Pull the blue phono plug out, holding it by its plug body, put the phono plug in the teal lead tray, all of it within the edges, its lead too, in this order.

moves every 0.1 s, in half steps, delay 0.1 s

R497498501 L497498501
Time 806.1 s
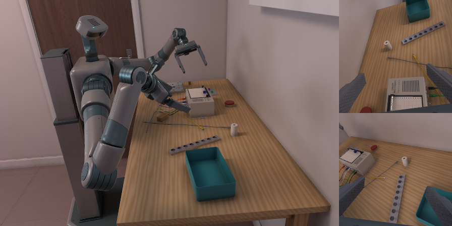C525 R502599496555558561547538421128e431631424 L531606629529566431404521480128e463616718

B498496500
B494487500
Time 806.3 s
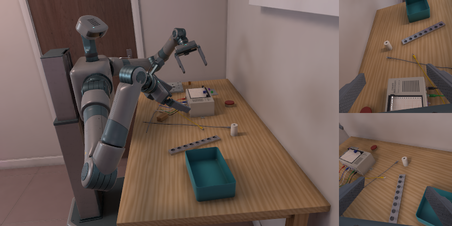C525 R502599496555558561547539421128e431631424 L531605629529566431404521480128e463616718

B488474500
B483461500
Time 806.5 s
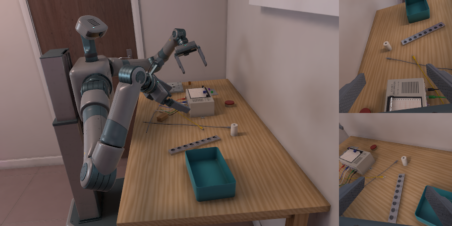C525 R501598493554558560547538421128e431631422 L530606626529566431404521479128e462616716

B479451500
B476445501
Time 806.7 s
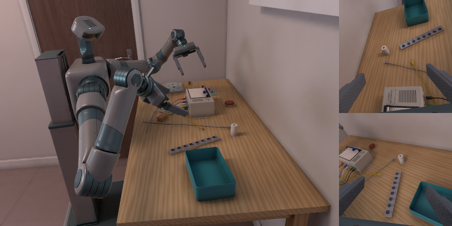C525 R499598484555558560547538421128e429631414 L527606617529566431404521480128e460616708

B475443501
B475444501
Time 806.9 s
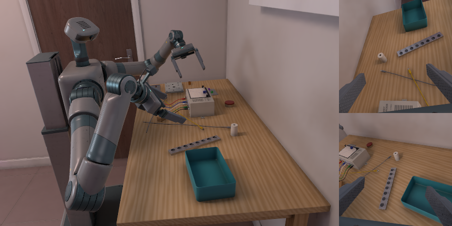C525 R496599470554558561547539421128e426631402 L524605603529566431404521479128e457616696

B477448500
B480456500
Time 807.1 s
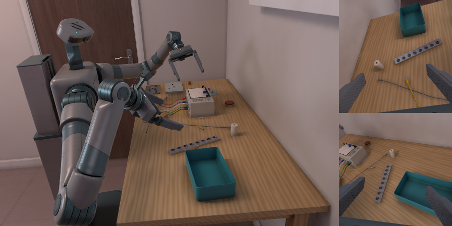C525 R493599458554558561547539421128e423631389 L521605591530566431404521479128e454616683

B485467500
B491479500
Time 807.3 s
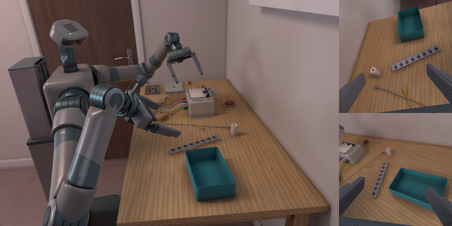C525 R490599448554558561547539421128e420631379 L518605581530566431404521479128e451616673

hold
hold
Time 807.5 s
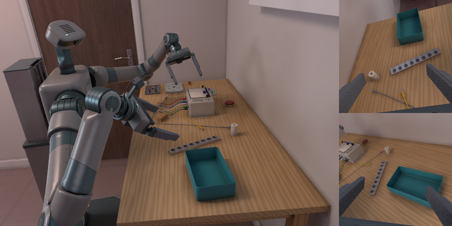C525 R489599444554558561547539421128e419630373 L518605578530566431405521479128e449616668

hold
hold
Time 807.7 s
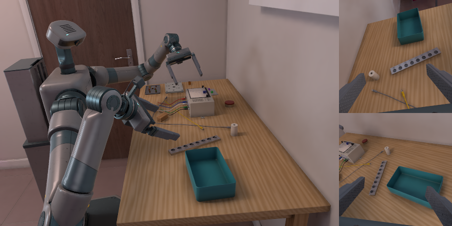C525 R490599446554558561547538421128e419630373 L518606579530566431404521479128e449616667

hold
hold
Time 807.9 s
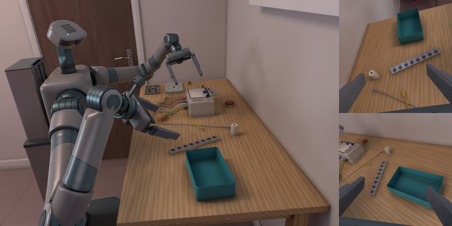C525 R490599446554558561547538421128e419631373 L518606579530566431404521479128e449616668

hold
hold
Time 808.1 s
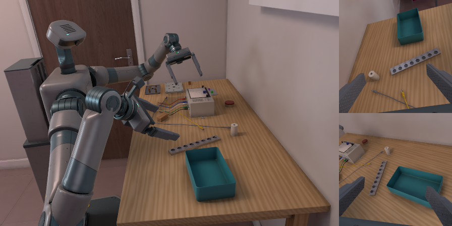C525 R489599445554558561547539421128e419631373 L518605578530566431404521479128e450616667

hold
hold
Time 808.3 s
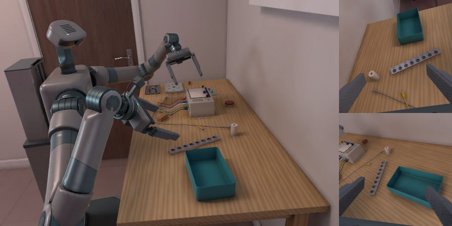C525 R489599445554558561547539421128e419631373 L518606578530566431404521479128e450616667

hold
L496506511500494500460
L495514524499486502460
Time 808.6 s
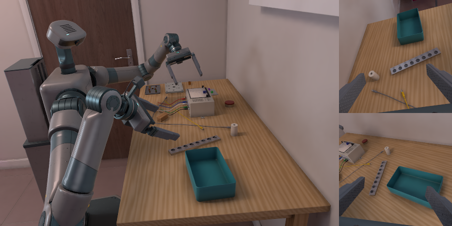C525 R489599445554558561547539421128e419631373 L518605578530566431404521479128e450616667

L491524539497478503460
L489532549497472503460
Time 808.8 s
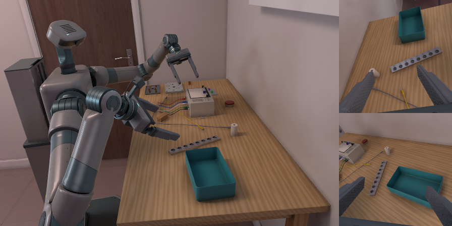C525 R490599445554558561547539421128e419631373 L518607580532566433405520475088e448617669

L486540561494464504460
L487548570496458505460
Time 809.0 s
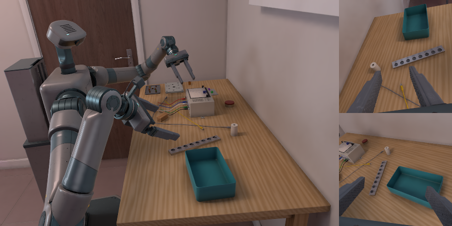C525 R489599445554558561547539421128e419631373 L517610585537566435408519467048e444618672

L485550576495456507469
L485552580496454505500
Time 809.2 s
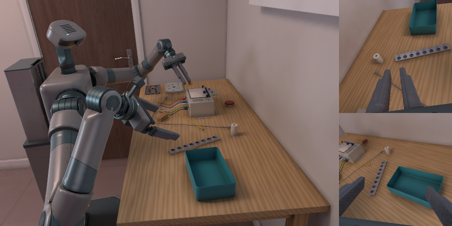C525 R489599445554558561547539421128e419631373 L516614591545566439413517455017e437621676

L483552579496454505500
L483554579496454505500
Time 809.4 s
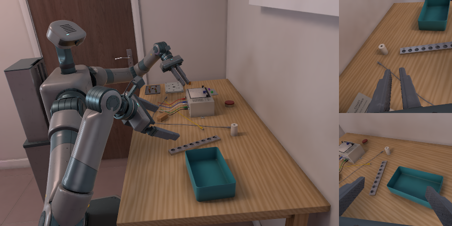C525 R489599445554558561547539421128e419631373 L515619597551566445419515443017e430622680

L483554579493454506500
L483554579493454506500
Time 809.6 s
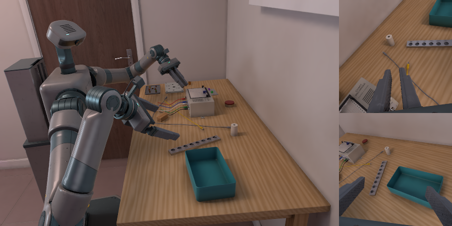C525 R489599445554558561547539421128e419631373 L513623604557566451428513432017e422624684

L483554581495454507500
L483554581495454507500
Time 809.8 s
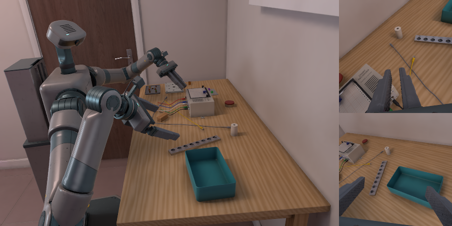C525 R489599445554558561547539421128e419631373 L512628611563566458437510423017e415625687

L481554581495454507500
L481554581496454505500
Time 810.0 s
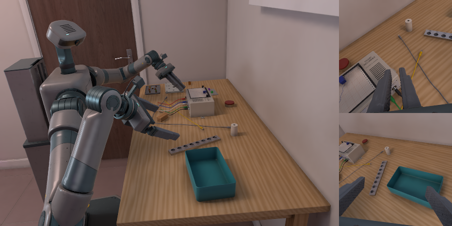C525 R489599445554558561547539421128e419631373 L511633618566567466448508415017e409625689

L480552582496454505500
L481552581496454505500
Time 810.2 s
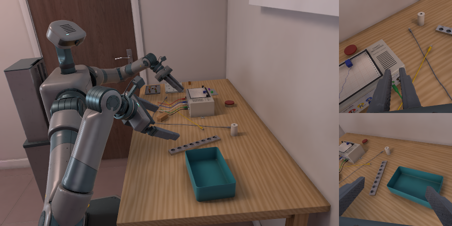C525 R489599445554558561547539421128e419631373 L509638625569567474460506408017e403625691

L481552581495454507500
L480552578495456507500
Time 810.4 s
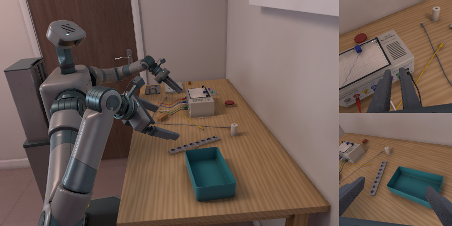C525 R489599445554558561547539421128e419631373 L508642632571568483473504404017e397625692

L480548572496460505500
L481542564496464505500
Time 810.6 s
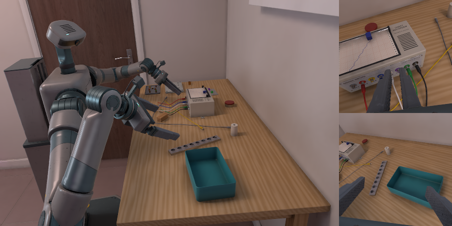C525 R489599445554558561547539421128e419631373 L506647638572569491485502401017e393624693

L484534550499470504500
L489524539499478504500
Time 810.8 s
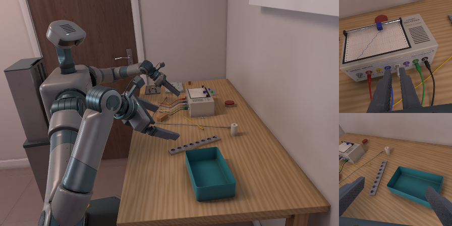C525 R489599445554558561547539421128e419631373 L504651643571570497496500400017e390624693

L493514523499486502500
hold
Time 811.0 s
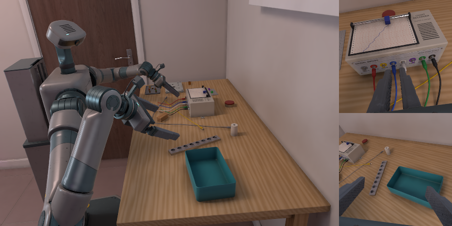C525 R489599445554558561547539421128e419631373 L504653646571571501502500400017e389625694

L497500503
hold
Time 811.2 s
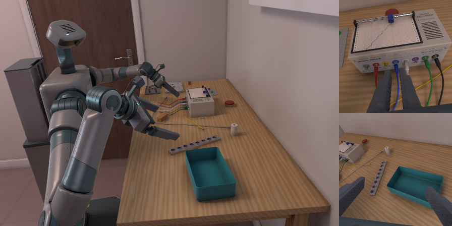C525 R489599445554558561547539421128e419631373 L504653647571571503504500400017e389625694

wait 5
L504508500
L515520500
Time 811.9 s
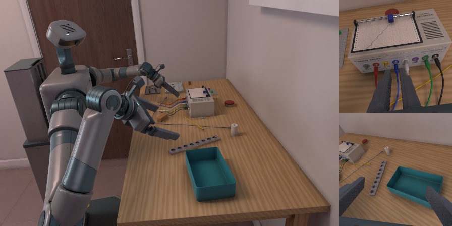C525 R489599445554558561547539421128e419631373 L504653647571571503504500400017e389625694

L524534499
L530540501
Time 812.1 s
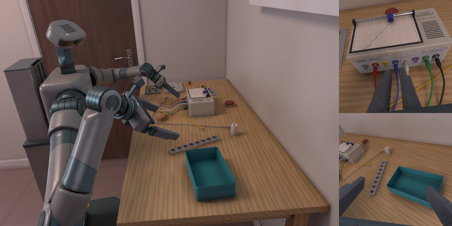C525 R489599445554558561547539421128e419631373 L505655647571571503504500400017e389626693

L528538500
L525534501
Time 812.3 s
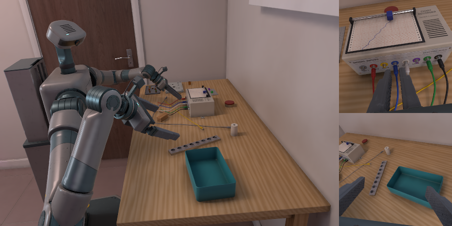C525 R489599445554558561547539421128e419631373 L508659647571571502504500400017e391629692

L523530501
L523528501
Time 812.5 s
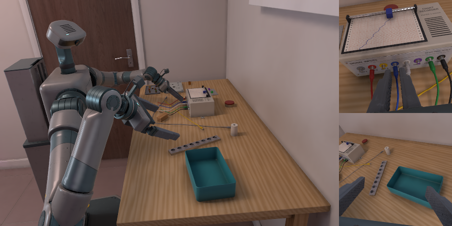C525 R489599445554558561547539421128e419631373 L510662647570571502504500400017e392631691

L520522499
L515518500e513510494
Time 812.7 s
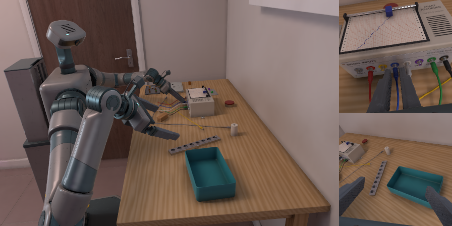C525 R489599445554558561547539421128e419631373 L512664647571571503504500400017e394633690

L508510501
hold
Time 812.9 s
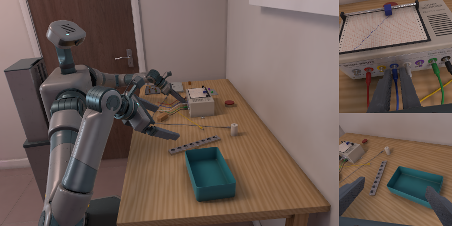C525 R489599445554558561547539421128e419631373 L514666647571571502504500400017e395635689

L499500502
L498500499502500501483
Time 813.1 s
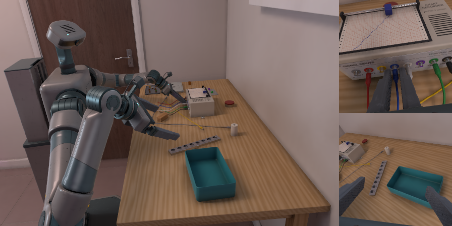C525 R489599445554558561547539421128e419631373 L514666647571571503504500400017e395635689

hold
L498498499
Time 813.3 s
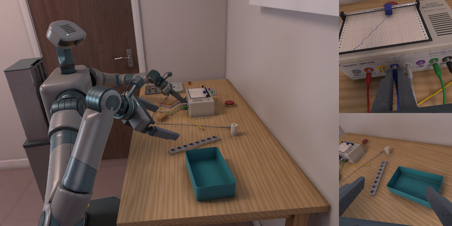C525 R489599445554558561547539421128e419631373 L514666647571571503504500400010e395635689

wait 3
L492498499
L486498499
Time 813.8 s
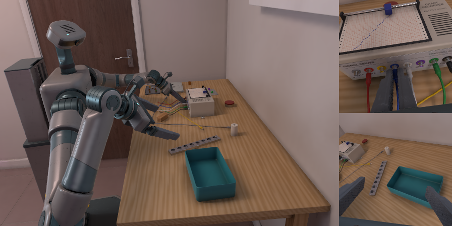C525 R489599445554558561547539421128e419631373 L514666647570571503504501400010e396635689

L477498499
L468498498
